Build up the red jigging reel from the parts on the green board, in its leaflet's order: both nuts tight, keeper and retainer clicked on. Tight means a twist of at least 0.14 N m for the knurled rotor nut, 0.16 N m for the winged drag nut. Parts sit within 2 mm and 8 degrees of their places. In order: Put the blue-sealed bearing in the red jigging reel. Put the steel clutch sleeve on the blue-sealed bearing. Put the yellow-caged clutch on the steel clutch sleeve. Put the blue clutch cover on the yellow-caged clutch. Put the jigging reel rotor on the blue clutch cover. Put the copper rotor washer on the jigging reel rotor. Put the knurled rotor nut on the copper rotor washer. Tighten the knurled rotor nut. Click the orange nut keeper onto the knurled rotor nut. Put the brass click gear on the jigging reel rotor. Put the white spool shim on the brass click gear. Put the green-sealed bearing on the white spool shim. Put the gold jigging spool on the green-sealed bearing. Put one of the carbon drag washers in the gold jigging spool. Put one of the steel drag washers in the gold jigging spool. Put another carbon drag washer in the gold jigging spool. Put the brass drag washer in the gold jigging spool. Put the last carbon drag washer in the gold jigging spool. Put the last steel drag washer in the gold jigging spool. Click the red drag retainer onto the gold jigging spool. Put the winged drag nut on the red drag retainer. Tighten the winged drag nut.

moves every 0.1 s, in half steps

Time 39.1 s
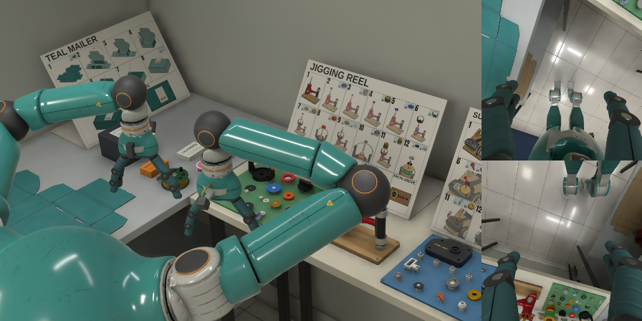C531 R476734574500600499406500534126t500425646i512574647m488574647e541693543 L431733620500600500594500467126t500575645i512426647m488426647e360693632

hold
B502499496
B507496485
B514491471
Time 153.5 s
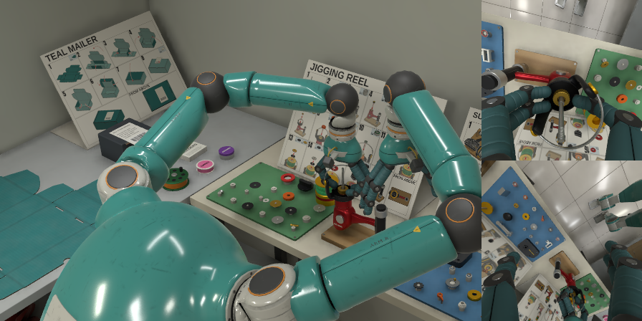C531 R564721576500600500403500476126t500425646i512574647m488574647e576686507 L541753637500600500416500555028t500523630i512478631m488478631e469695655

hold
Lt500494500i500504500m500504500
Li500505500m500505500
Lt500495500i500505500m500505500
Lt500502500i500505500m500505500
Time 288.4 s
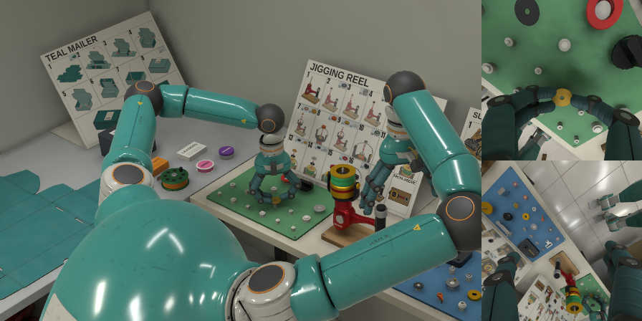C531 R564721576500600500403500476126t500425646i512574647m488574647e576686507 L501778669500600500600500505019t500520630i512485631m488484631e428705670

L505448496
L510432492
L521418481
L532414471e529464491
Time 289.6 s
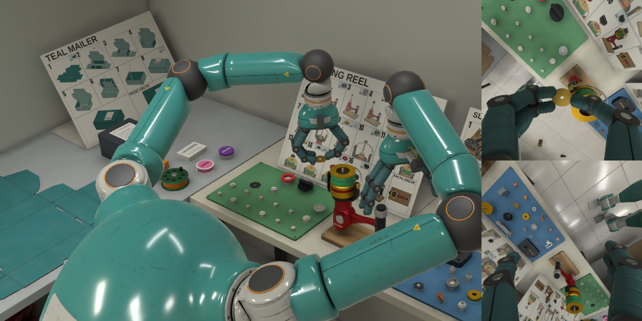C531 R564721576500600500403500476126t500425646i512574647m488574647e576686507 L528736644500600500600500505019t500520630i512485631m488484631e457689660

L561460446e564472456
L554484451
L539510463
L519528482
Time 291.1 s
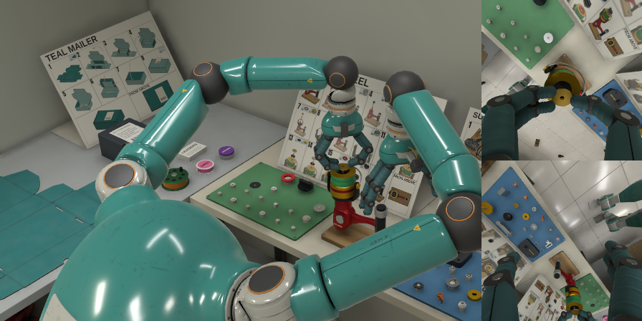C531 R564721576500600500403500476126t500425646i512574647m488574647e576686507 L541736635500600501600500505019t500520630i512485631m488484631e469688653

L500514511
L501512502
L500510500
L500506500
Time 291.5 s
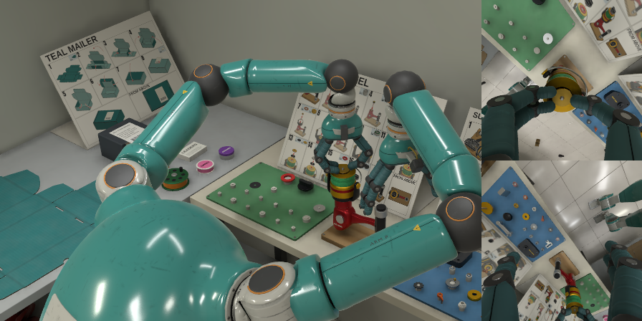C531 R564721576500600500403500476126t500425646i512574647m488574647e576686507 L541739637500600500600500505019t500520630i512485631m488484631e469690654

hold
hold
Lt500497499
Lt500499500i500501500m500501500
Lt500501500i500499500m500499500
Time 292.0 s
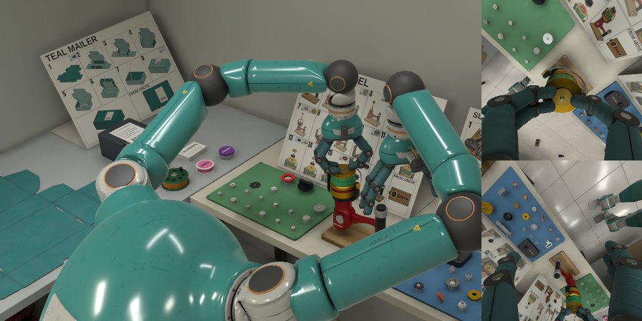C531 R564721576500600500403500476126t500425646i512574647m488574647e576686507 L541739637500600500600500505019t500520630i512485631m488484631e469690654

Lt500502500i500497500m500497500
Lt500504500i500496500m500496500
Lt500505500i500494500m500494500
Lt500505500i500492500m500492500
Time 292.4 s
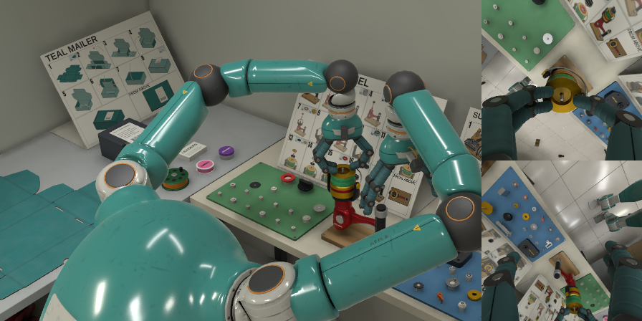C531 R564721576500600500403500476126t500425646i512574647m488574647e576686507 L541739637500600500600500505028t500525630i512480631m488479631e469690654

hold
Lt500501500
hold
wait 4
L500480500500506500500t500502500i500498500m500499500
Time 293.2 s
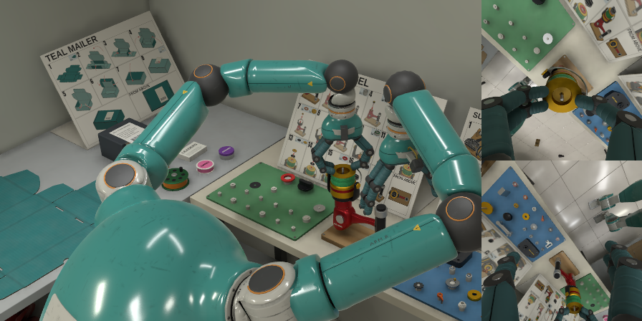C531 R564721576500600500403500476126t500425646i512574647m488574647e576686507 L541739637500600500600500505035t500527630i512475631m488474631e469690654

L495460504500512500500
L479458523500518500500t500501500
L462472545500524500500
L448506559500526500500
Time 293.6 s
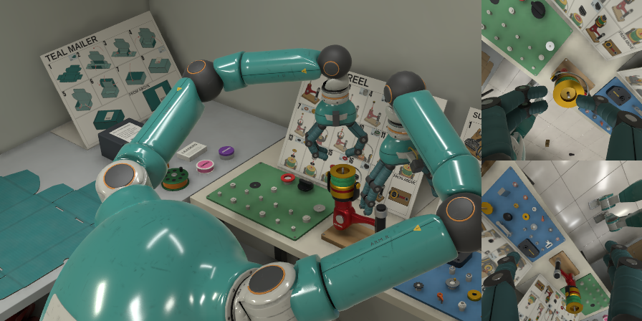C531 R564721576500600500403500476126t500425646i512574647m488574647e576686507 L536732642500600500600500491038t500528630i512473631m488473631e464687655

L442540565500526500500
L439556569500528500500
L439556569500528500500e429524534
L438556567500526500500e429520527
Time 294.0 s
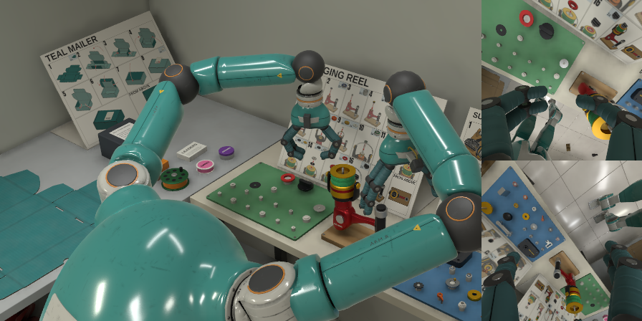C531 R564721577500600500403500476126t500425646i512574647m488574647e576686507 L523742656500600500596499471038t500528630i512473631m488473631e449693664

L439556569501526502500
L439556569501528502500
L441556568500528500500
L439556569500526500500
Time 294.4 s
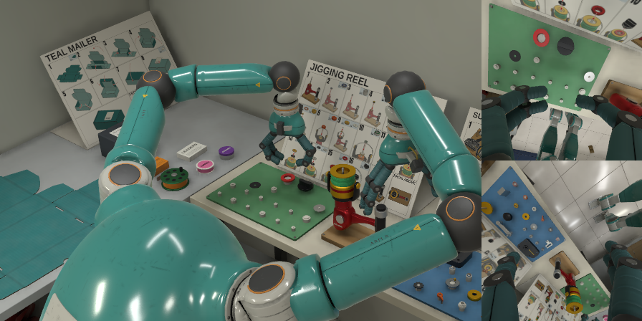C531 R564721576500600500403500476126t500425646i512574647m488574647e576686507 L509755671500600500587500452038t500528630i512473631m488473631e435699668

L441554568500526500500
L441556568500528500500
L440556566500528500500
L445552562502526499500
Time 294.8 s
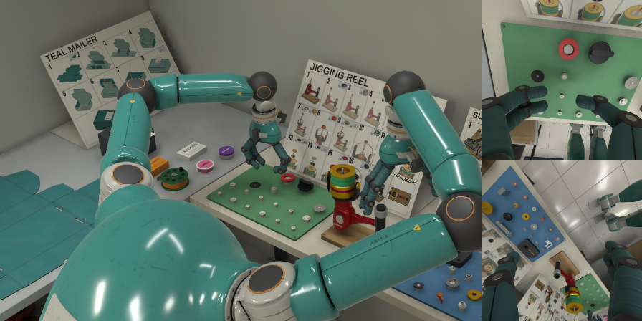C531 R564721576500600500403500476126t500425646i512574647m488574647e576686507 L497766684500600499577500437038t500528630i512473631m488473631e424703669

L451548556502526499500e472508500
L469544536500528500500
L485536517500526500500
L495522504
